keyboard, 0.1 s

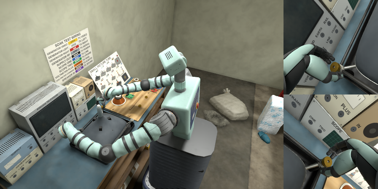R -308 992 1069, 0 100 0, -85 0 53, 33, tips 12 16 105, 20 62 105, 5 62 106. L -463 992 770, 0 100 1, 61 1 -79, 36, tips 17 -15 105, 19 -63 106, 5 -64 105. Base. Camera 1868, 0 63 78, 100 0 0

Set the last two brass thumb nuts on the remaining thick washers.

L> x2
